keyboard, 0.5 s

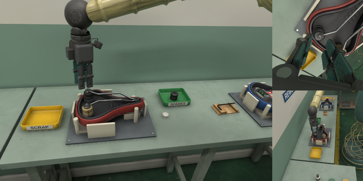R -176 362 584, -4 100 -5, 54 -2 -84, 34. Camera 511, 3 56 83, 100 -5 0

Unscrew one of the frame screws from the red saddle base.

> a1
